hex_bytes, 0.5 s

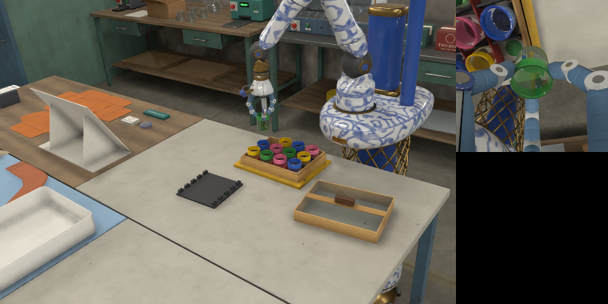R 76 733 1649, -1 100 0, -11 0 99, 40, tips 0 -29 146, 23 14 146, -25 14 146. Base. Camera 887, -4 47 88, 100 8 0

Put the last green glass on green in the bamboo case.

6B36CF9AE8017FE7F1D2A800800800800800800800800800800800800
